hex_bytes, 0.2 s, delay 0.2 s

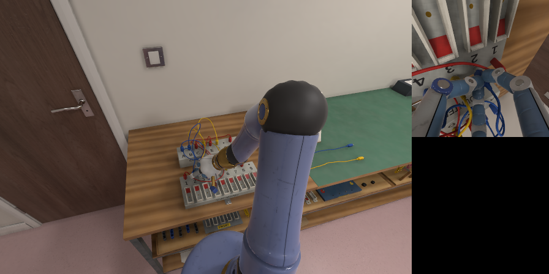R -42 647 455, -57 78 25, -73 -63 27, 2, tips 0 -3 142, 12 4 146, -11 2 146. Base. Head -15 44. Camera 1509, 0 69 72, 100 0 0

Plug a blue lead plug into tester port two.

8027F9810800800800F57800800800800800800800800800800800800800800
